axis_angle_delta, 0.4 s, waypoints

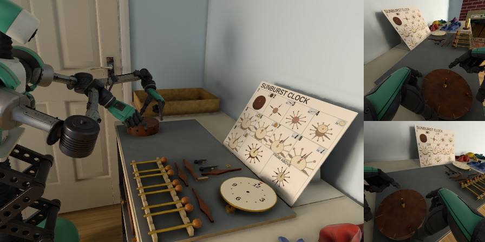R 522 3 62, 35 35 -87, 71 -70 0, 72, tips 15 -12 123, 15 105 124, 6 44 74, -10 40 67, -21 39 60. L 612 91 64, -35 -34 -87, -71 71 1, 72, tips 15 12 123, 16 -105 124, 6 -44 74, -10 -40 67, -21 -39 60. Base. Camera 398 -1029 457, 29 89 -34, 95 -30 3

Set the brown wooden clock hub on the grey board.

right position: 0.3 0.3 -1.7; rotation: -0.05 -0.84 -0.54 0.1; gripper: 7.2; thumb: 0.0 0.0 0.0; index: 0.0 0.0 0.0; middle: 0.0 0.0 0.0; ring: 0.0 0.0 0.0; little: 0.0 0.0 0.0
left position: -0.4 -0.4 -1.8; rotation: -0.12 -0.98 0.15 0.1; gripper: 7.1; thumb: 0.0 0.0 0.0; index: 0.0 0.0 0.0; middle: 0.0 0.0 0.0; ring: 0.0 0.0 0.0; little: 0.1 0.0 0.0
base: 0.0 0.1 0.0
